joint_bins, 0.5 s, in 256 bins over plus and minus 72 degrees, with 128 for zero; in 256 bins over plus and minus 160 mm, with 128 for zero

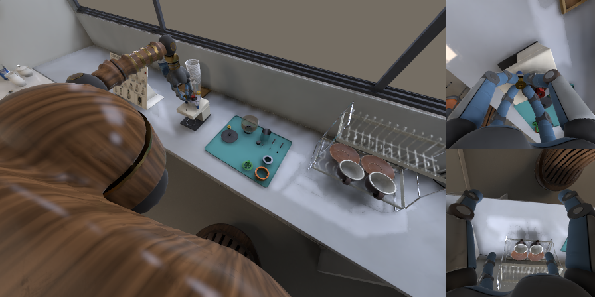R joints 102 97 -63 135 115 -104 -15, 365 -468 1303, 0 0 -100, 61 79 0, 195, tips 0 -110 179, 109 0 179, 0 109 179, -109 0 179. L joints 81 84 -88 78 88 -88 -163, 620 711 1070, 4 -7 -100, 94 33 2, 21, tips 0 20 178, 20 -1 178, 0 -20 179, -21 0 179. Torso joints 421. Base. Camera 93 42 1655, 47 33 -82, 57 -82 0

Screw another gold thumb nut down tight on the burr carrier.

128 128 128 128 128 128 128 255 128 128 128 128 128 128 128 128 128 128 128 128 128 129 127 129 128 129 120 33 128 129 128 130 128 128 129 126 128 126 129 128 129 128 128 128
